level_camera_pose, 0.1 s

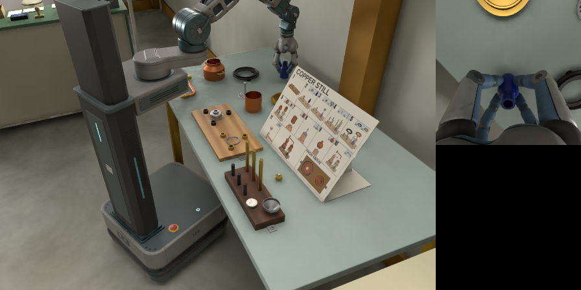R 287 746 1583, 1 100 0, -56 0 83, 36, tips 0 -27 156, 26 0 156, 0 28 157, -29 0 156. Base. Camera 1534, -3 60 80, 100 4 0
R572687646501600500444500583036t500500500i500500500m500500500r500500500 B500500500

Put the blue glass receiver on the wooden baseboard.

R567681637500600500444500583021t500514494i480500490m500477489r522500490
